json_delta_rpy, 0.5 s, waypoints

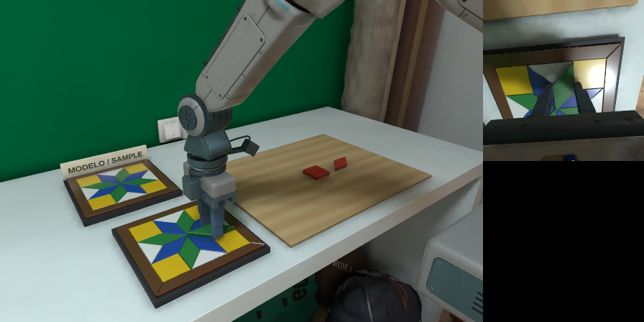R 487 358 34, 0 -1 -100, -100 0 0, 34. Base. Camera 13 617 418, 75 -52 -42, -57 -82 0

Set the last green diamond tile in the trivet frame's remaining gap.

{"arm": {"position": {"x": 0.0, "y": 0.3, "z": -3.6}, "grip": 0.45}}
